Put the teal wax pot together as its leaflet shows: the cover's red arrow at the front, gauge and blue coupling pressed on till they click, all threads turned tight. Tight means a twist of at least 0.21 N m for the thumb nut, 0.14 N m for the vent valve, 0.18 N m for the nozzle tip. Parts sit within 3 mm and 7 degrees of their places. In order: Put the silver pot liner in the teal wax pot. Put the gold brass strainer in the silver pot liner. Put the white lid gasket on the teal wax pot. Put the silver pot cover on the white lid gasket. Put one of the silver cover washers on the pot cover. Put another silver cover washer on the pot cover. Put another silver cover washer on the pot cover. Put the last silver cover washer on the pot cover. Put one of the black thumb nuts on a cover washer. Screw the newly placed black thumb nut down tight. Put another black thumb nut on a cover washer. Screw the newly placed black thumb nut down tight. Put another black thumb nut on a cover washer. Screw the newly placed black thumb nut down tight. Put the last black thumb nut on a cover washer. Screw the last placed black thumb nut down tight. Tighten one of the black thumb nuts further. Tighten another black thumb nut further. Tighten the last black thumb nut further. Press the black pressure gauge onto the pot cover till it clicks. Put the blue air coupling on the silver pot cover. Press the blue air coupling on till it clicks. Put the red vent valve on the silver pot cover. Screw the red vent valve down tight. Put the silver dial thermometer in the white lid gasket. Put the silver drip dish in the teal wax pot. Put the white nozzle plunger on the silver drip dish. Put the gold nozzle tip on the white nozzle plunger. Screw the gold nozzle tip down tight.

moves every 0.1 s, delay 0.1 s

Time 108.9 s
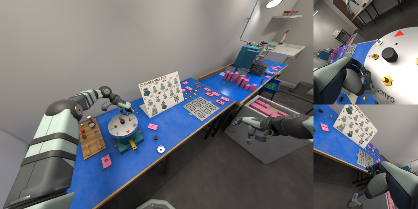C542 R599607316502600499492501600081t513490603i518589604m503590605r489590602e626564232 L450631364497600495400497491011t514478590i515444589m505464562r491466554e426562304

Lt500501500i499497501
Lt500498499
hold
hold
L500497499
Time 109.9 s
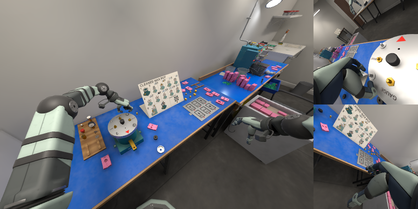C542 R598607316501600499492501600081t513490603i518589604m503590605r489590602e626564232 L447624364497600496401497487020t514483590i514438592m505464563r491466556e425557302

L465499489501486499500
L460505488501484499500
L459508488501483499500
L460511488501483500500
L462516488501484500500
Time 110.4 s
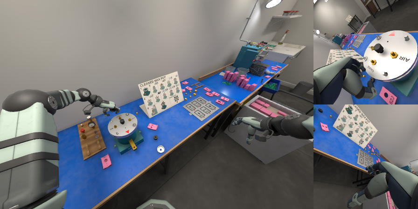C542 R598607316502600499492501600081t513490603i518589604m503590605r489590602e626564232 L427626358500600497409499458020t514483590i514438592m505464563r491466556e418547296

L463523489501485499500
L466530490501487499500
L468535490501487500500
L470537491501488500500
L471537491501488500500
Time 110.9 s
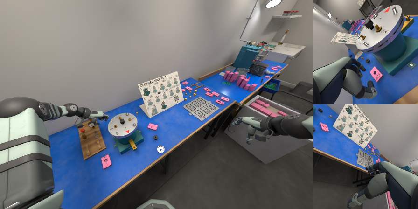C542 R599607316502600499492501600081t513490603i518589604m503590605r489590602e626564232 L409641353502600499424501435020t514483590i514438592m505464563r491466556e410551293

L471537491502488500500
L473537491502488500500
L475535491501489500500
L479531493501491500500
L486523495501494501500
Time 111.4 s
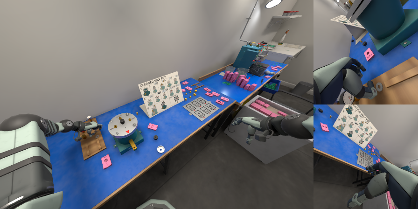C542 R599607316502600499492501600081t513490603i518589604m503590605r489590602e626564232 L394662349503600502439503420020t514483590i514438592m505464563r491466556e401566292

L493515497
L498507499500499500500
hold
hold
hold
hold
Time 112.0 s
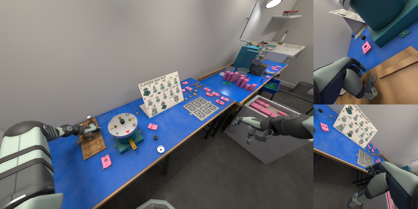C542 R599607316502600499492501600081t513490603i518589604m503590605r489590602e626564232 L391668348502600502443503418020t514483590i514438592m505464563r491466556e399573291

hold
L501498500
L502498500
hold
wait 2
L500503499
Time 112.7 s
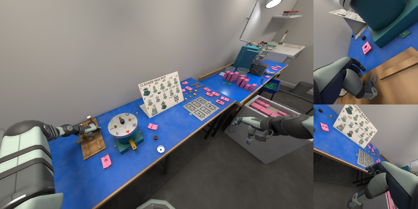C542 R598607316502600499492501600081t513490603i518589604m503590605r489590602e626564232 L391667348502600502443503418020t514483590i514438592m505464563r491466556e399573291

L499506499
L499509499
L499511498
L500509499
L500506499
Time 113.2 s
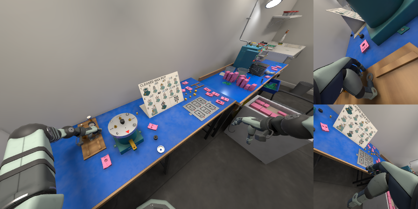C542 R599607316502600499492501600081t513490603i518589604m503590605r489590602e626564232 L391672348502600502443503418020t514483590i514438592m505464563r491466556e399577291

L500504499
L500502499
L500501498
hold
Lt500500501
hold
Lt500499501i500502500
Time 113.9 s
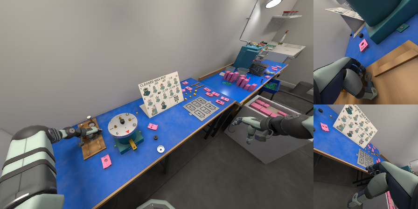C542 R598607316502600499492501600081t513490603i518589604m503590605r489590602e626564232 L391673349502600502443503418020t514483590i514438592m505464563r491466556e399579291

Lt501495500i501505500
hold
Li501505500
Li500505500
Li500505500
Lt500498500i500505500
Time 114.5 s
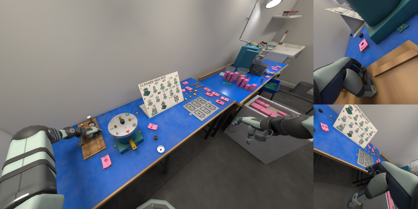C542 R598607316502600499492501600081t513490603i518589604m503590605r489590602e626564232 L391674349502600502443503418012t514479590i515444591m505464563r491466556e399579291

Lt500497500i501505500
Lt499500500i500501500
Lt500498499i501503498m500500498r500500498
Lm500500497
Lt500497499i500504499r500500497
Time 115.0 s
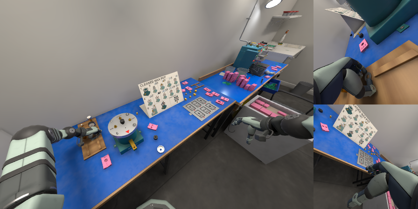C542 R598607316502600499492501600081t513490603i518589604m503590605r489590602e626564232 L391673349502600502443503418010t514478590i515447592m505464563r491466555e399579291

Li500504499m500500497
hold
Lm500500497r500500498
hold
hold
Lm500499498r500499498
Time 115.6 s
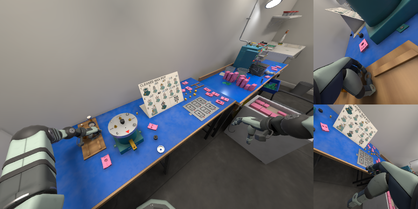C542 R598607316502600499492501600081t513490603i518589604m503590605r489590602e626564233 L391673349502600502443503418010t514477591i515447591m505463557r491466551e399579291

L500500499
L500498499
L500495499
L501491498
L501487499
L502483499m500501501
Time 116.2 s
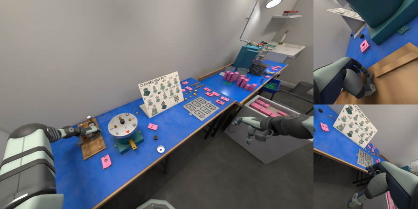C542 R599607316502600499492501600081t513490603i518589604m503590605r489590602e626564232 L391671348502600502443503418009t514477590i515447592m505462555r491465550e399577291

L508476499500499500500r500500501
L514470499500497500500
L521464500500495500500m500500501
L527460500500494500500
L529459499500493500500
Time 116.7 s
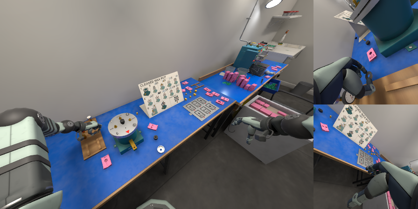C542 R599607316502600499492501600081t513490603i518589604m503590605r489590602e626564232 L398655349502600503448503415009t514477590i515447592m505463557r491465550e404560292

L529460499500492500500
L529460499499492500500t501498499
L529460499499493500500
L530462500500493500500m500500499r500500499
L531465500500492500500t500497499
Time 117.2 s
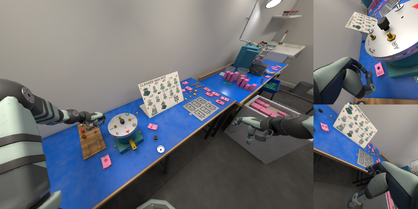C542 R598607316502600499492501600081t513490603i518589604m503590605r489590602e626564232 L414633349501600503462503408009t515477591i515447592m505463557r491465550e418535288

L531474500500492500500
L528485500500492500500
L520496499500495500500t500498499i501503499
L511502499500497500500m500500501r500500501
L504503500
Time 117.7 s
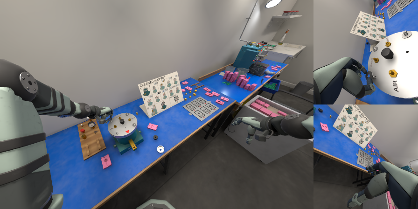C542 R598607316501600499492501600081t513490603i518589604m503590605r489590602e626564232 L428624349501600503474504403009t515477591i515447592m505463556r491465550e432524284

Li500503499
hold
hold
hold
hold
L498500499
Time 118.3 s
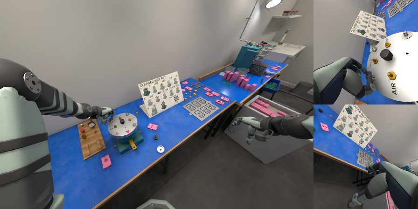C542 R598607316501600499492501600081t513490603i518589604m503590605r489590602e626564232 L429624350501600503475503403009t515476591i515447592m505463557r491465550e434524284

hold
hold
hold
L498501499
L496502499499500499500
L496503499
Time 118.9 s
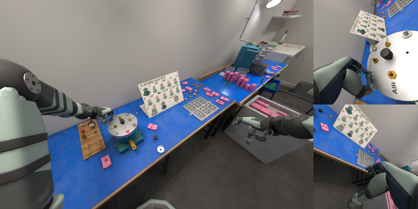C542 R598607316501600499492501600081t513490603i518589604m503590605r489590602e626564232 L428625350501600503475503403009t515476591i515447592m505463557r491465550e433524284

L496503499499500498500
hold
hold
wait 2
L500500499
L500501499
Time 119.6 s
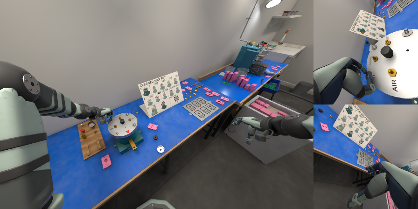C542 R598607316501600499492501600081t513490603i518589604m503590605r489590602e626564232 L427626350503600502475502403009t515476591i515447592m505463557r491465550e431525285

L500503499500500501500
L499503499
L499503499
hold
L500500499
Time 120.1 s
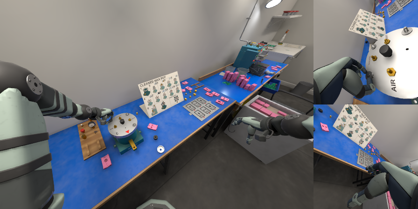C542 R598607316501600499492501600081t513490603i518589604m503590605r489590602e626564232 L427627350502600502475502403009t515476591i515447592m505463557r491465550e432526286

hold
hold
L499501499
L499503499
L499504499
L499505499
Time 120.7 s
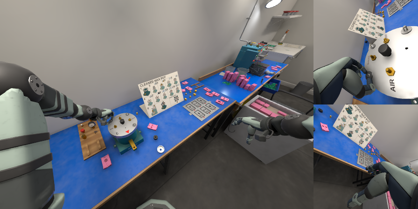C542 R598607316501600499492501600081t513490603i518589604m503590605r489590602e626564232 L427629350502600502475502403009t515476591i515447592m505463557r491465550e432526286

L499504499
L500502499
hold
hold
hold
Lt499499499i500502499
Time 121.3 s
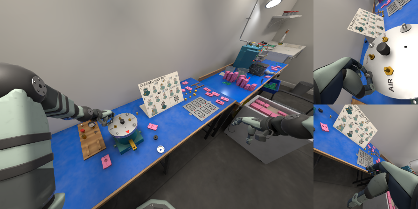C542 R598607316501600499492501600081t513490603i518589604m503590605r489590602e626564232 L427630350502600502475502403009t515476591i515447592m505463557r491465550e431527287

Lt499500500i500501500
Lt500501500i500499500
hold
Lt501502500i500498500
Lt500504500i500495500m500500502r500500502
Lt499507500i499492500m500500504r500501503
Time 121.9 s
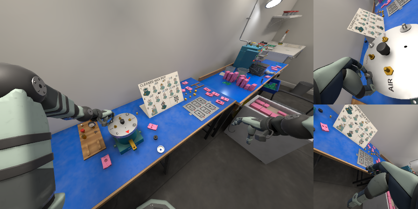C542 R598607316501600499492501600081t513490603i518589604m503590605r489590602e626564232 L427630350502600502475502403011t515478591i515446592m505463557r491465551e431527287

Lt499505500m500500504r500501504
Lm500500503
Lm500500502
Lr500500501
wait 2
L499495499
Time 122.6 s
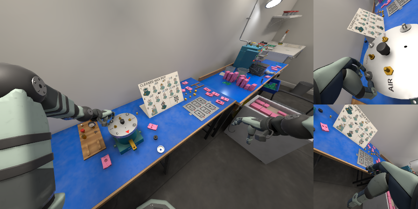C542 R598607316501600499492501600081t513490603i518589604m503590605r489590602e626564232 L427630350502600502475502403020t514484591i514438592m505463562r491466555e431527287

L498491499
L493490499500498500500
L486493500499495500500
L475506501497491501500
L465519502496488501500
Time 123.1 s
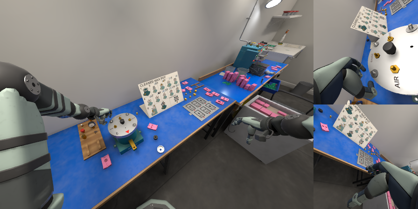C542 R598607316501600499492501600081t513490603i518589604m503590605r489590602e626564232 L423627350501600501480501402020t514484591i514438592m505463562r491466555e431526286

L461529503495486500500
L459534503495486501500
L459535502496486501500
L460534502496485500500
L461534502495486500500
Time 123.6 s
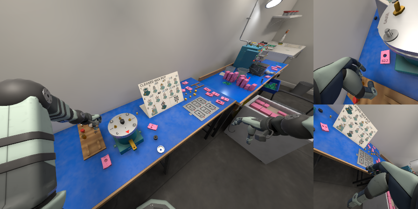C542 R598607316502600499492501600081t513490603i518589604m503590605r489590602e626564232 L401644351501600491506491401020t514484591i514438592m505463562r491466555e423538293

L463534502496487500500
L469533501497489500500
L478530500498492500500
L490523500
L497515499500499501500
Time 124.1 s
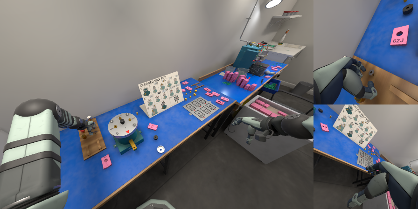C542 R599607316502600499492501600081t513490603i518589604m503590605r489590602e626564232 L386662352504599485526484405020t514484591i514438592m505463562r491466555e415557298

L500506499
L500501499
hold
hold
L500506499
L500512498
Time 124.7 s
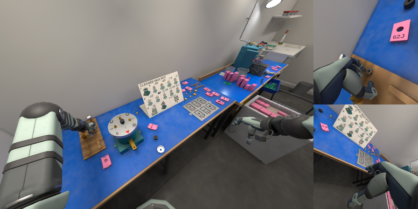C542 R598607316502600499492501600081t513490603i518589604m503590605r489590602e626564232 L385665352504599485526484405020t514484591i514438592m505463562r491466555e414560299

L500513498
L500511499
L501508499
L503507498
L506507498
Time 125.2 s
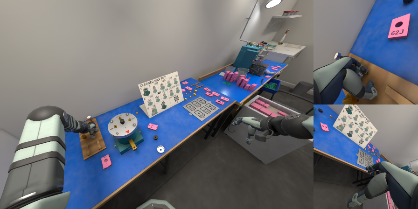C542 R598607316502600499492501600081t513490603i518589604m503590605r489590602e626564232 L385671353503599485526485405020t514484591i514439591m505463562r491466555e414565300

L509507498i500498502
L509502499
L507498499
L502493503504500501500
L498490507509500502500
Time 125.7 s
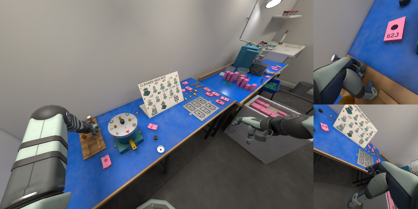C542 R598607316502600499492501600081t513490603i518589604m503590605r489590602e626564232 L389672353503599485526485405020t514484591i514438592m505463562r491466555e416565300

L497491509511500503500
L496494510512500503500i500501500
L498497506508500502500
hold
L500499500
